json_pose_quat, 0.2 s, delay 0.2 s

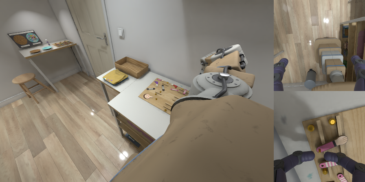R 61 -786 34, 7 -2 -100, 23 97 0, 16, tips 0 -16 130, 0 16 131. L 384 142 410, 0 0 -100, 0 -100 0, 126, tips 0 75 146, 0 -74 147. Base. Head -50 45. Camera 71 -66 585, 45 -54 -71, -77 -64 0
{"right": {"position": [0.061, -0.786, 0.034], "rotation": [0.033, 0.115, 0.993, -0.005], "gripper": 0.016, "thumb": [0.000, -0.016, 0.130], "index": [0.000, 0.016, 0.131]}, "left": {"position": [0.384, 0.142, 0.410], "rotation": [0.001, -1.000, 0.000, 0.001], "gripper": 0.126, "thumb": [0.000, 0.075, 0.146], "index": [0.000, -0.074, 0.147]}, "base": [0.000, 0.000, 0.000], "head": [-0.874, 0.785]}

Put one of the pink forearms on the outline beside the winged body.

{"right": {"position": [0.062, -0.785, 0.019], "rotation": [0.035, 0.116, 0.993, -0.005]}, "head": [-0.871, 0.785]}
